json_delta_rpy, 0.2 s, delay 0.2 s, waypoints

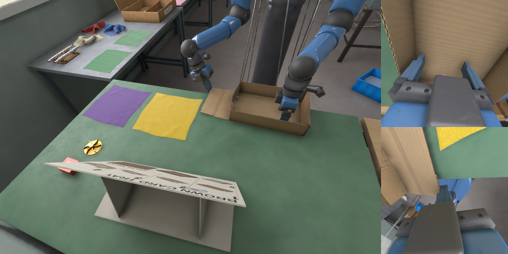R 324 -279 0, 3 42 -91, -5 -90 -42, 0. L 452 57 15, 0 1 -100, -100 5 0, 94. Base. Camera 1029 -94 578, -59 -27 -76, -32 94 -9

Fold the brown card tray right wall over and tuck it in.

{"right": {"position": {"x": 3.6, "y": 6.2, "z": 29.9}, "rotation": {"roll": 0.0, "pitch": 0.4, "yaw": 0.1}}, "left": {"position": {"x": -0.9, "y": 0.1, "z": -12.2}, "rotation": {"roll": 0.4, "pitch": 0.1, "yaw": 0.1}}, "base": {"forward": -0.4, "left": 0.0, "turn_left": 0.0}}
